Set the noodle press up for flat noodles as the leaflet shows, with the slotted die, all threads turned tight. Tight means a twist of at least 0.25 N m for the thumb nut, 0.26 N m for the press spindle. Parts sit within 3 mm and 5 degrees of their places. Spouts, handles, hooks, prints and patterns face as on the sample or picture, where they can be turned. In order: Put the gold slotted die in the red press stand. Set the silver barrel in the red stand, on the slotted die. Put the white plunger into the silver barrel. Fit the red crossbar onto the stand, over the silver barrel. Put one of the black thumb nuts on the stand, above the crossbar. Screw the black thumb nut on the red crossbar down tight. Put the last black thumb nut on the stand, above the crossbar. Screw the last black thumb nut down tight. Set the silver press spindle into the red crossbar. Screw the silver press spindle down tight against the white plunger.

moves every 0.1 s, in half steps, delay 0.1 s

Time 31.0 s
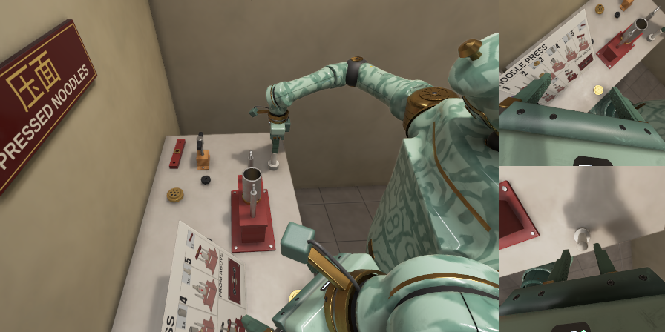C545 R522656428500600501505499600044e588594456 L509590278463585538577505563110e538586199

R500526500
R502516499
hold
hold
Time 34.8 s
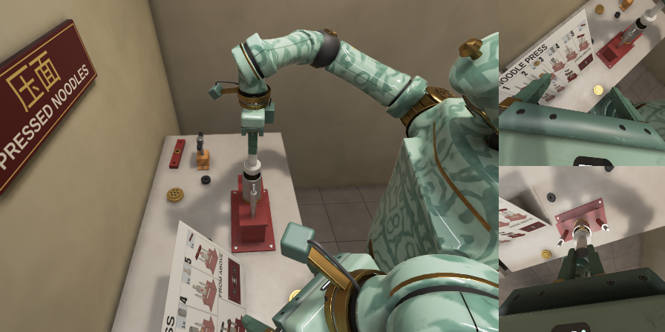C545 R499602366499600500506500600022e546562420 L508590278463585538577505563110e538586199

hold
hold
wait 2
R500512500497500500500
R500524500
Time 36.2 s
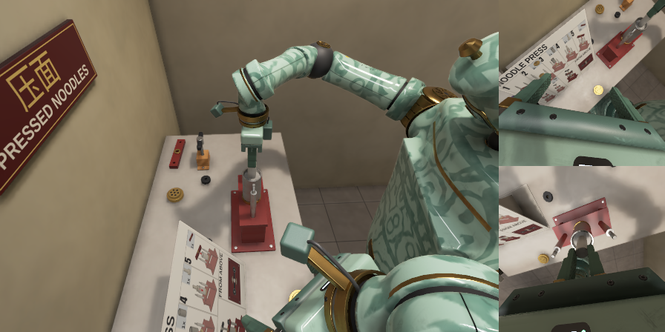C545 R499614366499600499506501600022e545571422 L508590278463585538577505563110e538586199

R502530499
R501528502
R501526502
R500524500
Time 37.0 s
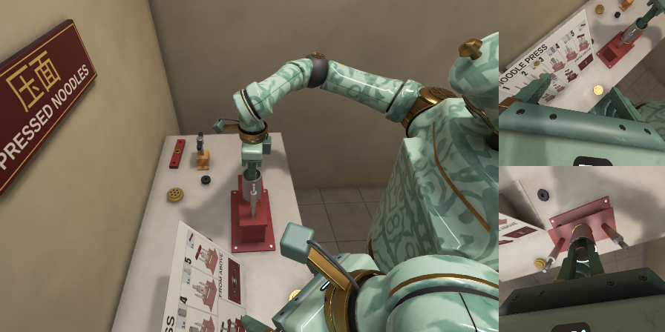C545 R499625366499600499506501600022e544578423 L508590278463585538577505563110e538586199

R500498500500500500512
hold
hold
hold
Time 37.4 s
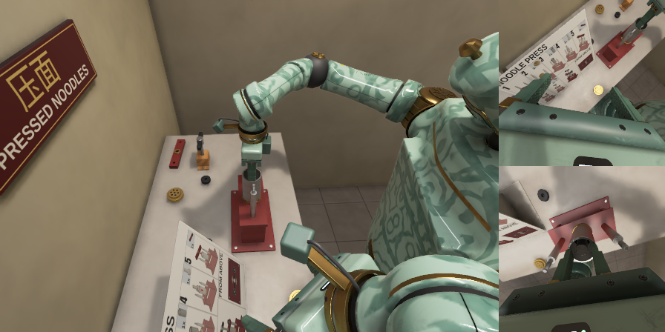C545 R499625366499600499506501600034e544578423 L508590278463585538577505563110e538586199

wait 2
R502476506500502503500
R505454512500510506500
R510446533498530513500
R516452557495550522500
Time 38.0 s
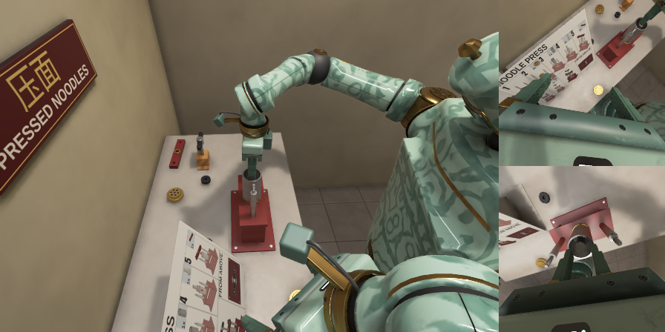C545 R499620367497600499509501600034e545575424 L508590278463585538577505563110e538586199

R522464573492562525500
R525474579489566525500
R524484582484568521500
R526488583480568517500
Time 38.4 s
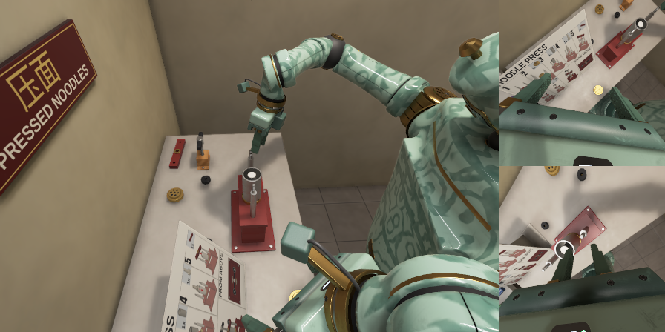C545 R504612382479598499549512586034e559570439 L509590278463585538578505563110e538586199

R527490582479564512500
R528492576478556508500
R523494562484538506500
R516496544491518502500
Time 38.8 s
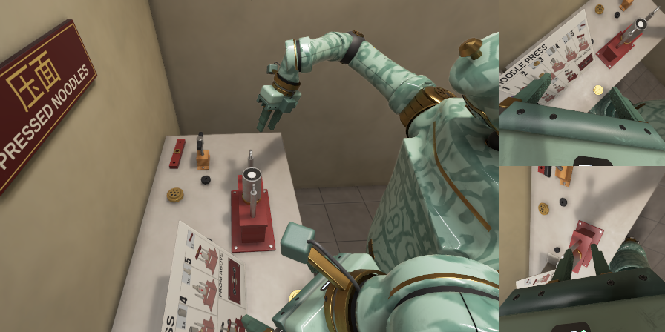C545 R509610399467594496580531551034e578572451 L509590278463585538578505563110e538586199

R508498522497506500500
hold
hold
hold
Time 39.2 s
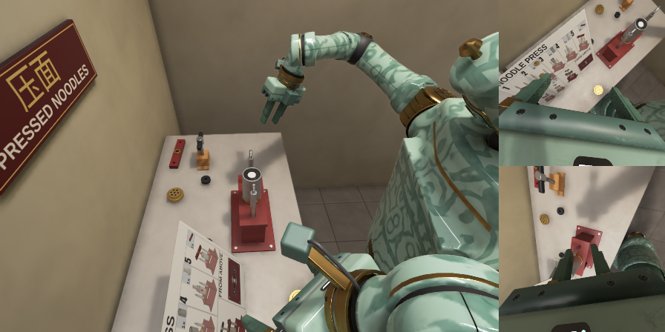C545 R512609405465594495584533543034e584574454 L508590278463585538577505563110e538586199

hold
B500499502
B499495507
B498488515
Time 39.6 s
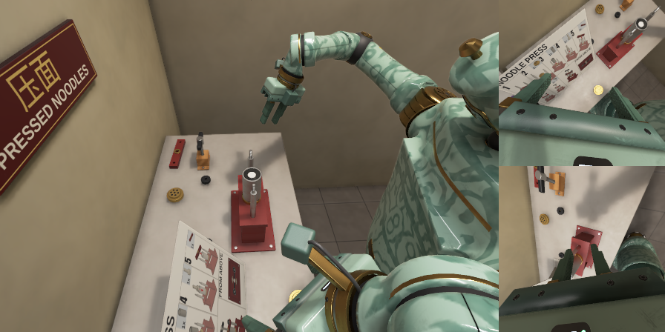C545 R511609405465594495584533543034e584574454 L509590278463585538577505563110e539586199

B498482523
B497476530
B496471537
B496465544
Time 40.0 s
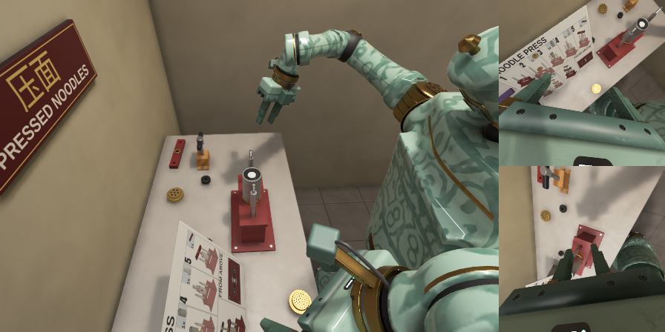C545 R508609405466594492580533550034e577574459 L515590278460585535572505569110e549586201

B496461551
B496456556
B496452561
B495449565
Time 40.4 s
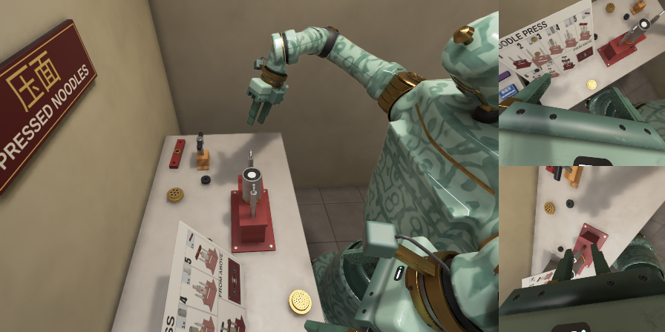C545 R500609404468594487571533562034e562574467 L527590279455585528560505580110e572586209

B495447569
B495445571
B495443573
B495442574
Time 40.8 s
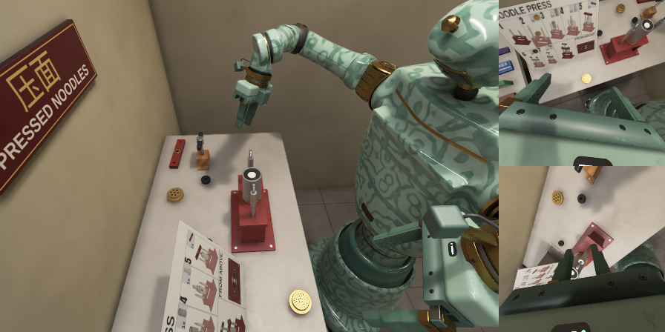C545 R491609400471594481557533575034e538574475 L543590284450585518542505590110e601586224

B496442574
B496443573
B495444572
B495446570
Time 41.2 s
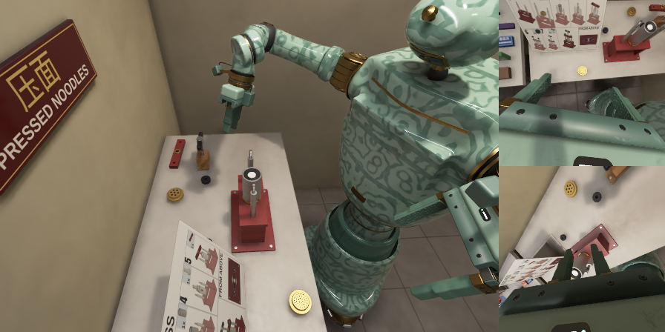C545 R481609394476594475539533586034e511574477 L558590293447585507521505598110e628586247

B495448566
B495452561
B496456557
B496460552
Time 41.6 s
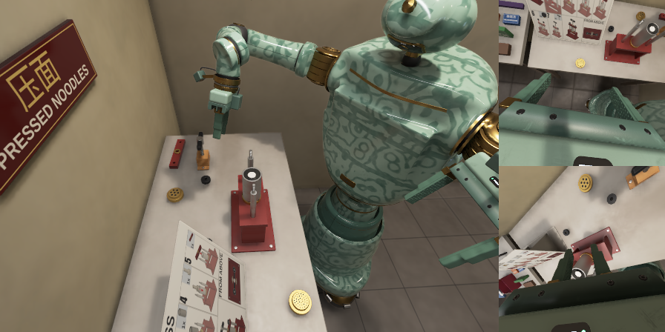C545 R475609387482594470521533592034e487574475 L570590303447585496501506600110e648586272

B496464546
B496469539
B497475531
B498481524
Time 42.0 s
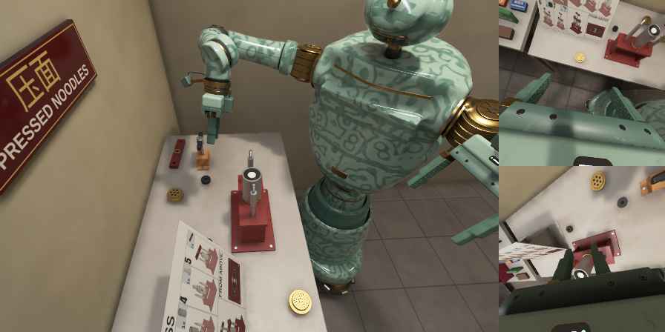C545 R471609382486594468509533594034e470574470 L577590312448585489488506599110e659586293

B499487517
B499493509
hold
hold
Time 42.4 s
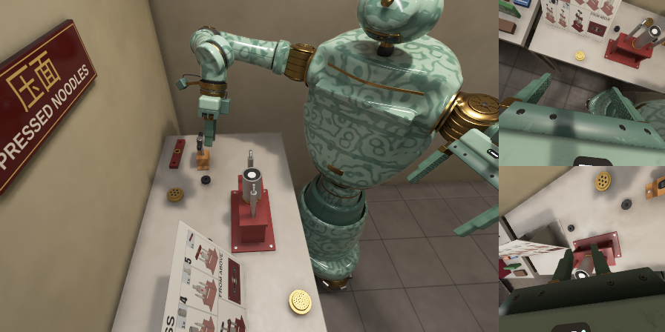C545 R470609380487594468505533594034e464574467 L578590314449585487484506599110e662586301

hold
hold
hold
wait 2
R490502519500502500500
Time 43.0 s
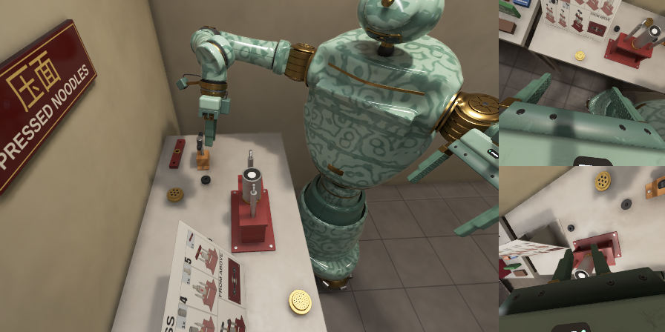C545 R470609380487594468505533594034e464574467 L579590314449585487484505599110e662586301

R475510539500508500500
R457528555500522503500
R445546562500538503500
R442554567500548503500
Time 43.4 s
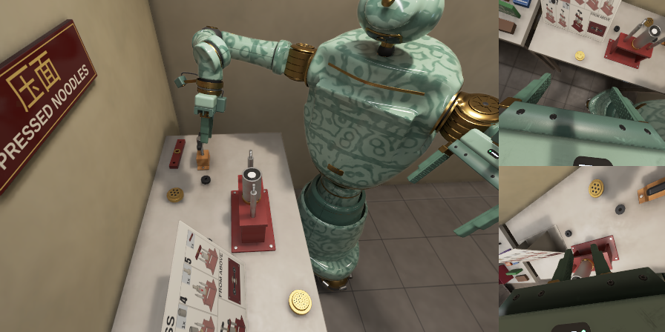C545 R465612387484594469512533593034e465576475 L579590314449585487484505599110e662586301

R439556570500554503522
R438556573498556501500
R440556572502556499500
R441556573503556495500
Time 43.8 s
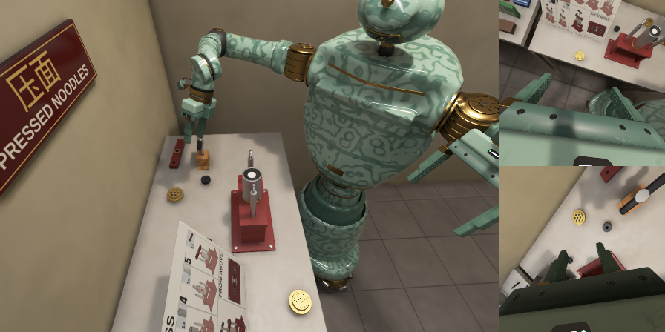C545 R451625402472593476546535582056e470582487 L579590314449585487484505599110e662586301

R443558572506556492500
R444558573511556488500
R447554574514554486500
R451552570518554485500
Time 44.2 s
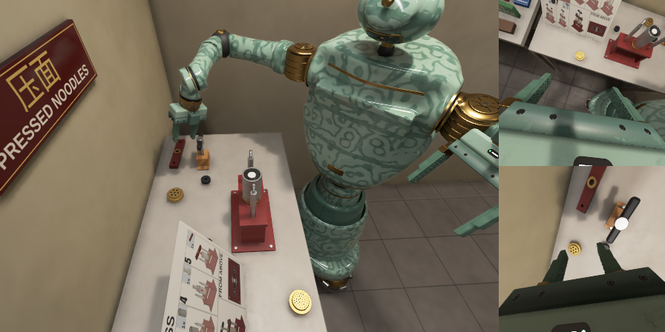C545 R439637418472596493578527556056e472584492 L579590314449585487484505599110e662586301

R455550567523552483500
R458550565527550485500
R459552563528550487500e480502457
R462556558527544488500
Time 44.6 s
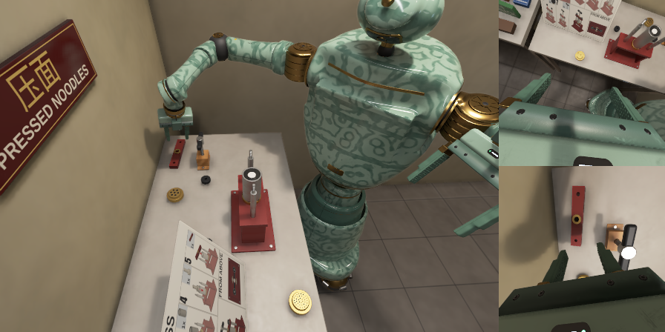C545 R429649434486597518597510524056e470586488 L579590314449585487484505599110e662586301

R467558551524536491500
R479552534515522496500
R489538515507508499500
R497520505
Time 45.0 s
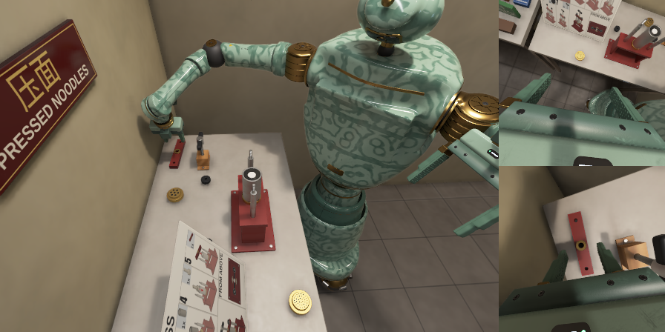C545 R422661445500594535600501497056e466589478 L578590314449585487484505599110e662586301

R498508501
R500502500
R500502500
hold
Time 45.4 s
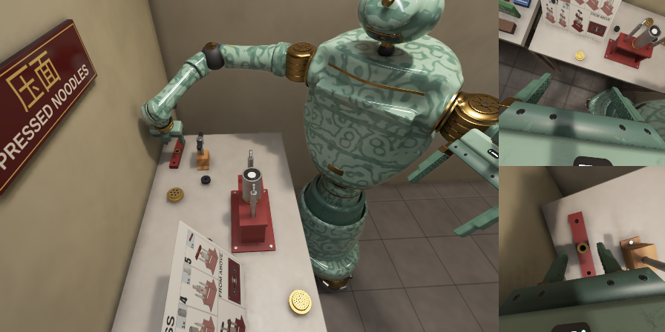C545 R421664445500593536600501497056e466590477 L579590314449585487484505599110e662586301

hold
hold
R500524500
R498548501500498500500
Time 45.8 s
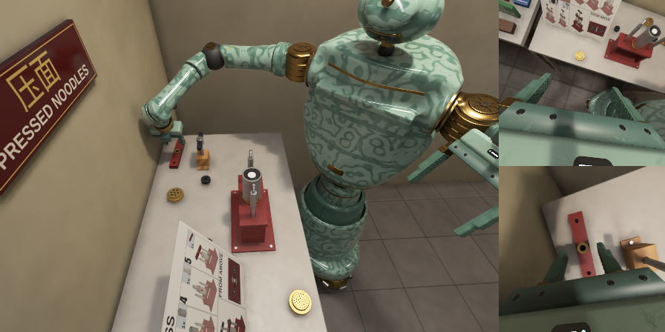C545 R421665445500593536600501497056e466590477 L579590314449585487484505599110e662586301

R498552501
R498544501
R500538500
R500532500
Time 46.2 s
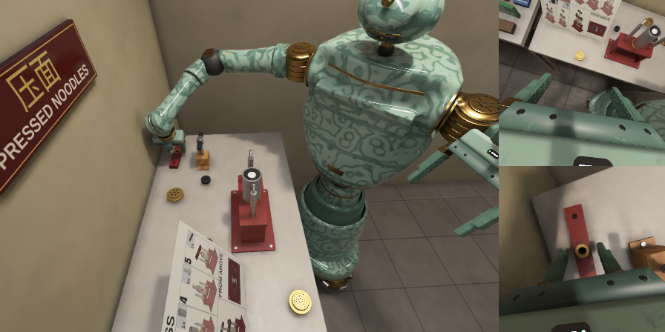C545 R421676446500593536600501498056e465594474 L578590314449585487484505599110e662586301

R500518500
hold
hold
R500498500500498500471
hold
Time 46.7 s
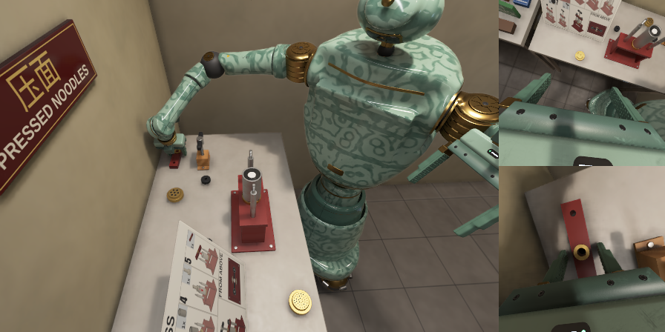C545 R421680445500593536600501498056e465596472 L579590314449585487484505599110e662586301

hold
hold
hold
R503498500498500501492
hold
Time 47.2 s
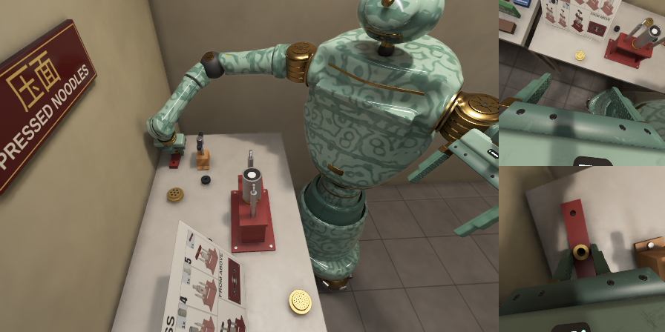C545 R420680445500593536600501499034e465596472 L578590314449585487484505599110e662586301

hold
R500498500500502500500
hold
hold
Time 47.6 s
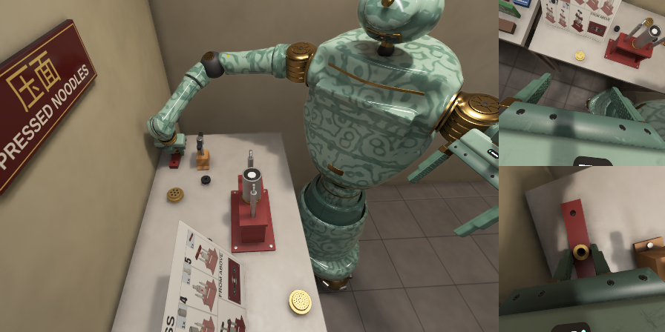C545 R421680445500593536600501499034e465596473 L578590314449585487484505599110e662586301

R502474499498498501500
R503444497498494501500
R512418490494484500500
R523402478489468496500
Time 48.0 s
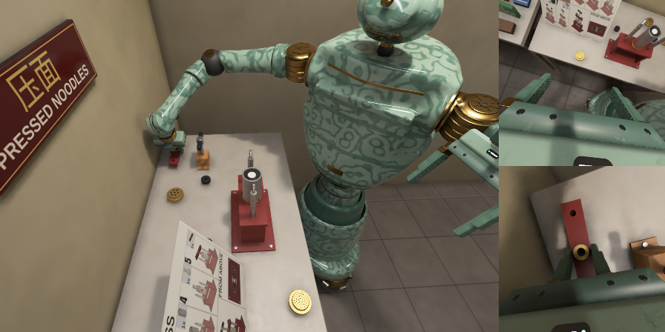C545 R421674445499593536600501500034e466593475 L578590314449585487484505599110e662586301

R530400467485448497500
R536408459480434498500
R542416454482428500500
R547422453484426503500
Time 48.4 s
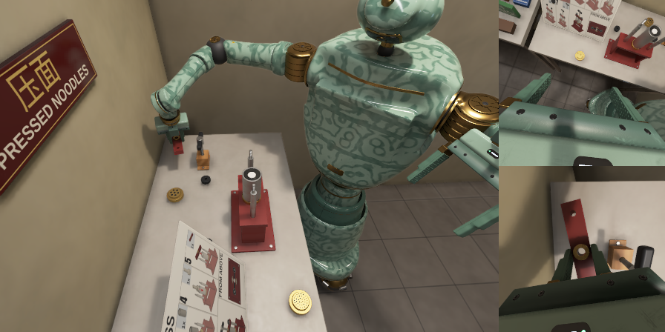C545 R427655438489597523594502535034e469587487 L578590314449585487484505599110e662586301

R551426449487424506500
R556430445488422507500
R558432441492422509500
R560434441495422510500
